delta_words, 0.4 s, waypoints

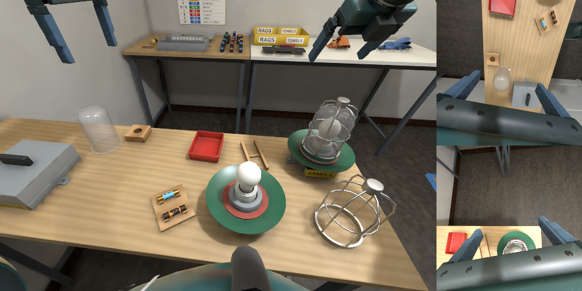R 279 132 464, -3 85 52, 100 -2 9, 110. L -257 105 413, 1 100 -1, -26 0 -97, 110. Base. Head 7 42. Camera 405, 0 67 74, 100 0 0

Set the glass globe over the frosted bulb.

R right 0 L left 98 down 34 away 58 ccw 22 tipleft 1
